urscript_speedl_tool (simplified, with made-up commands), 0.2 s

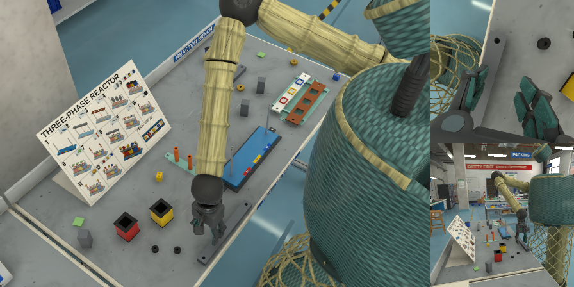R -16 1193 645, 1 100 0, -81 0 58, 56. Base. Camera 1253, 0 77 64, 100 0 0

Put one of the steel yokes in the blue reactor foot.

speedl(in_tool([0.001, 0.002, 0.002, 0.01, 0.00, 0.00]), a=5)
rq_move(127)
set_base([0.000, 0.000, 0.00])
